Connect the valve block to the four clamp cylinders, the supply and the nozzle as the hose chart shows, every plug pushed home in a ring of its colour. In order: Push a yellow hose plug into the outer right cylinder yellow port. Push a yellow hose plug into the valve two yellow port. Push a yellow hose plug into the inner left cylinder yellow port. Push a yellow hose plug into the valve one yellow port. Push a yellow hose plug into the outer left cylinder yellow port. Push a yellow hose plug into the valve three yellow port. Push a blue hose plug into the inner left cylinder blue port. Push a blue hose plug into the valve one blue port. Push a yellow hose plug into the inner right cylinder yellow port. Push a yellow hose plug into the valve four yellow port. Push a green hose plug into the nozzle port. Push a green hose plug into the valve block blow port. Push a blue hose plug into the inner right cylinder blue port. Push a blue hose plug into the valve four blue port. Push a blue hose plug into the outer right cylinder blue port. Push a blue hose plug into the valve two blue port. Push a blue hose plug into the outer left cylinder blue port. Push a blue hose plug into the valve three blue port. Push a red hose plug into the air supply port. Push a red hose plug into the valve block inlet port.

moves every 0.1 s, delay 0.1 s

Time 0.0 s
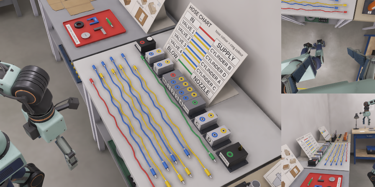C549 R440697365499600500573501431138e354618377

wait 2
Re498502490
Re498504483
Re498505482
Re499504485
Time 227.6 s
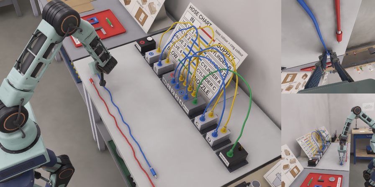C549 R442774527467570563410498456013e438646454

R500502499500500499493
R500502499499500500494
R501502499499500500500
hold
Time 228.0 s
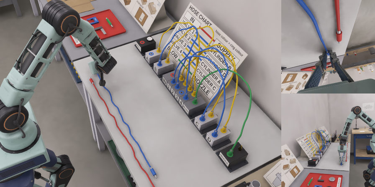C549 R442774527468571563410499456012e438646453

hold
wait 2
R501490500498497495500
R503478501497493491500
R505473502496491488500
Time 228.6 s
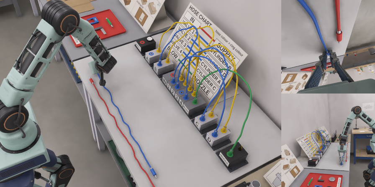C549 R443773527469572562411501455012e437645453

R509476503495490486500
R513481504495489486500
R516485503495489486500
R518488503495489485500
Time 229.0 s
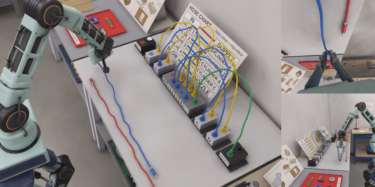C549 R446763528475581553420514441012e426637451

R517488503495490485500
R517488503495490485500
R517488503495489485500
R516489504495489486500
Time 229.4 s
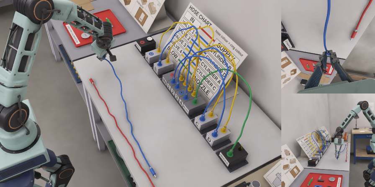C549 R454757530486589544436525428012e419634453

R515489504495490486500
R516489503495490485500
R516489503495490485500
R517490503495489485500
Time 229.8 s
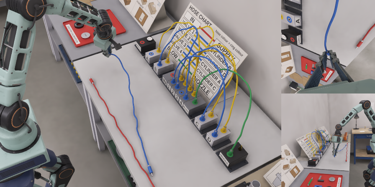C549 R461753531499593536455532417012e414634455

R517491503495489486500
R519494502495490486500
R521497503495490485500
R522499503495489485500
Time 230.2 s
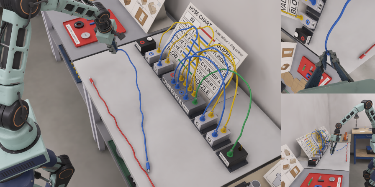C549 R469749532514594530476533409012e409634457

R523499503495489485500
R524500502496489485500
R522501502496490486500
R523500502495490485500
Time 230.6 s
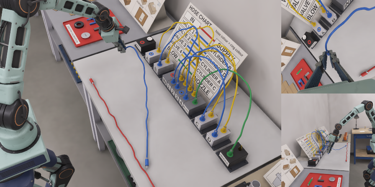C549 R480749534532591527502528404012e407637462

R523500503495490485500
R523501503495489485500
R523501502495489485500
R524503504496489485500
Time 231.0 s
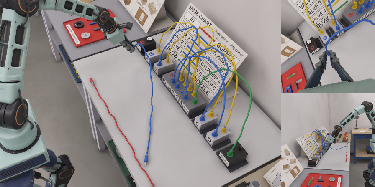C549 R489749535545585527520520404012e405639466

R525506507496490486500
R527509510496490486500
R527511513496490487500
R525510513497493490500
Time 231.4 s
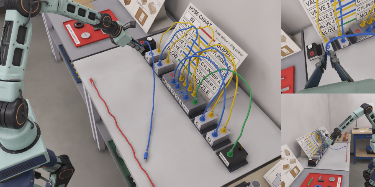C549 R500751538557576530538508408012e405646472

R520509510498496493500
R513507506
R507504504
hold
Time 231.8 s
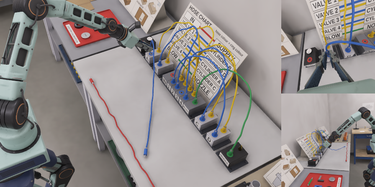C549 R509755542563571532545500411012e407654478

hold
hold
hold
hold
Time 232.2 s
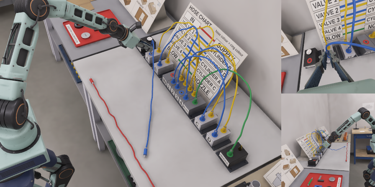C549 R509756543563571532545500411012e408654479

hold
hold
R501502499
R501505499
R501506500
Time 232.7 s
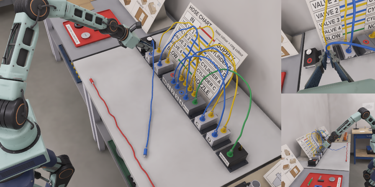C549 R509756543563571532545500411012e408654479

R500506500
R500506499
R499506499
R499506500499500500500
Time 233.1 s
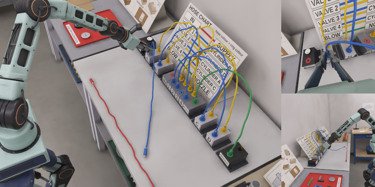C549 R510758542563571532545500411012e408656479

R499507500
hold
hold
hold
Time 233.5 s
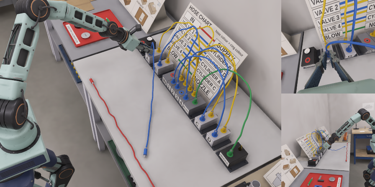C549 R510760542563570532545500411012e408657480

R500508499499500502500
R500513499498500503500
R499515499498500504500
R499517499
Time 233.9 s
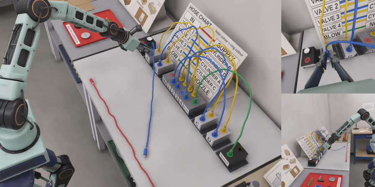C549 R510760542563571532545500411012e409657480

R498517499498500501500
R498512499499500499500
R499506499
R500501499499500501500
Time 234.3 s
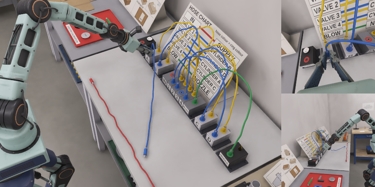C549 R510761542564570533546500411012e408658481

R500498500
R500497500
hold
hold
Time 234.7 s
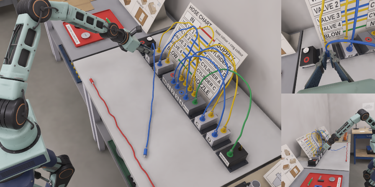C549 R510761542563571532546500411012e408658481

R500497500500500500512
hold
hold
hold
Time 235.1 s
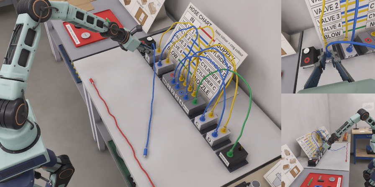C549 R510760542563571532546500411024e409657480

R495499497
R486494492499500500500
R478488489497498502500
R472484486494496505500
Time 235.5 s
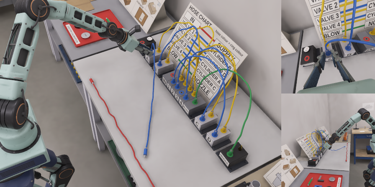C549 R507759541563571532546499411024e406655479

R473484480490495507500
R478485474487493509500
R489490468486492510500
R500493461485492510500
